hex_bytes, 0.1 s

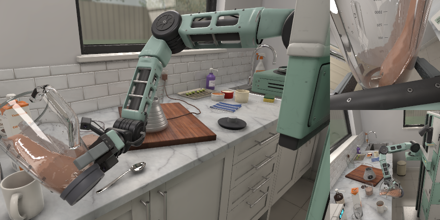R -191 258 376, -41 0 -91, -68 67 30, 105. Camera 422, 0 31 95, 100 0 0

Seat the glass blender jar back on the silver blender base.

8188107FE80280678E234
